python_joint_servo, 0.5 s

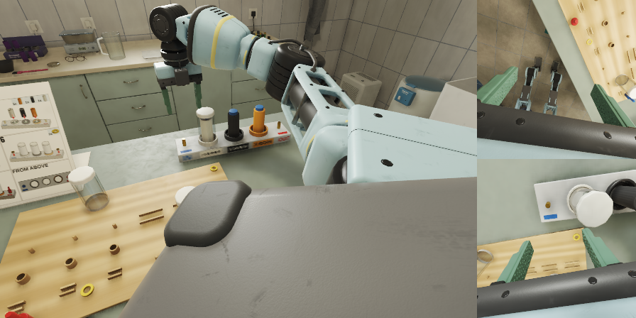R joints 118 72 -80 70 87 -103 44, 484 -600 188, 0 1 -100, -72 -69 0, 74. L joints 126 3 -67 84 -80 114 -94, 431 -34 318, 0 0 -100, 0 -100 0, 110. Torso joints 432. Base. Head -70 40. Camera 129 -80 502, 26 -72 -64, -94 -34 0
right.servo_j([2.053, 1.258, -1.401, 1.221, 1.518, -1.800, 0.764])
right.gripper.move(0.074)
left.servo_j([2.192, 0.050, -1.171, 1.466, -1.393, 1.994, -1.646])
left.gripper.move(0.110)
torso.move(0.432)
base.move(0.000, 0.000, 0.000)
head.move(-1.221, 0.695)

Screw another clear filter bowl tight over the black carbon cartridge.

right.servo_j([2.076, 1.114, -1.445, 1.282, 1.558, -1.788, 0.609])
left.servo_j([2.194, 0.050, -1.170, 1.465, -1.392, 1.995, -1.646])
head.move(-1.220, 0.696)
